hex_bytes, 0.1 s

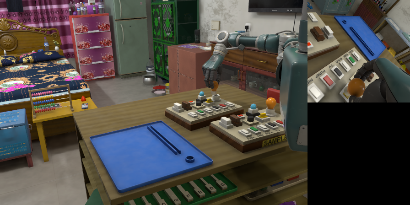R 265 382 1305, -1 100 0, -71 -1 -70, 35, tips 15 22 124, 24 72 125, 6 72 125, -10 42 56, -22 42 51. Base. Camera 528, -2 33 94, 100 6 0

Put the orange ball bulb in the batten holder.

79D74C8238028008C4CA3800800800800800800800800800800800800800800800800800800
